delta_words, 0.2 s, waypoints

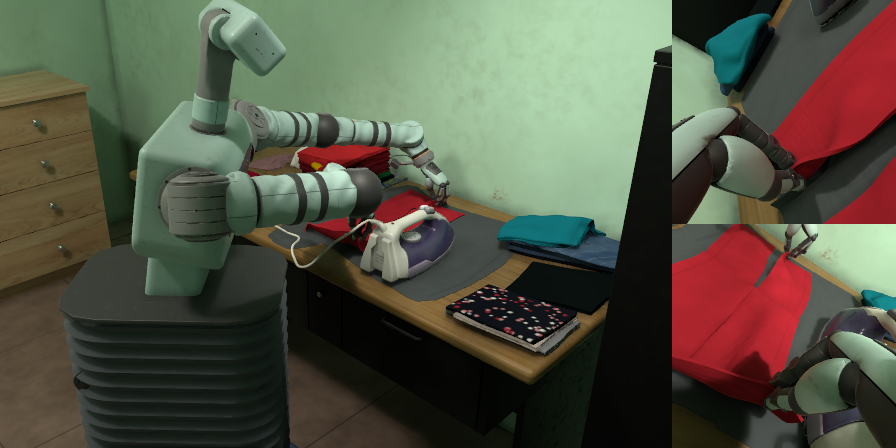R 45 736 1497, -16 98 15, 87 7 48, 0, tips 12 36 105, 19 44 106, 4 40 105. L 284 762 1772, 9 99 10, -75 0 66, 0, tips 12 -32 105, 18 -39 104, 3 -42 107. Camera 788, 0 42 91, 100 1 0

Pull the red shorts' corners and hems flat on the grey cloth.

R tipaway 0t507544469i495468480m501488492 L right 1 up 1 away 1t508456470i496526482m502519488
